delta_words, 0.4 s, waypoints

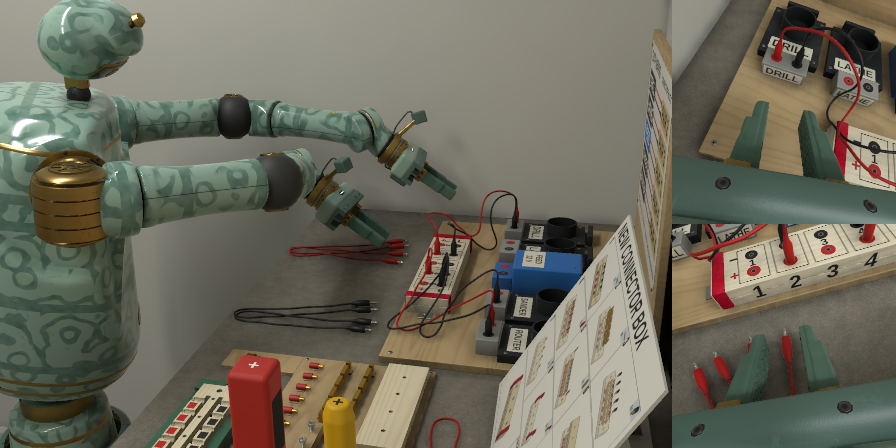R 65 570 1478, 78 57 -28, -33 -1 -94, 28. L 208 517 1586, 80 58 -14, -17 0 -99, 28. Base. Camera 625, -1 34 94, 100 3 0

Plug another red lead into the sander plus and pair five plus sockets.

R right 1 down 12 tipaway 0 L down 6 tipaway 0 B500500500
